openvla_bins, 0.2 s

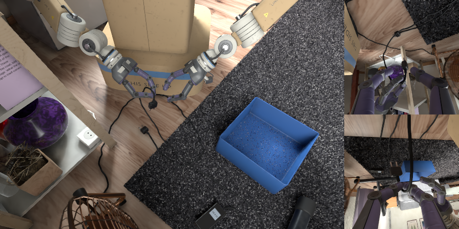R -71 -69 720, 71 64 31, 54 -77 34, 0, tips 0 -4 144, 0 6 146. L -12 -75 736, -72 55 41, 27 78 -56, 37, tips 0 27 146, 0 -26 147. Camera 792, -1 -58 -82

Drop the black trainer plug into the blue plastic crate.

129 128 128 128 128 128 0 128 128 128 128 128 128 128 128 128 129 127 127 76 128 128 128 128 128 128
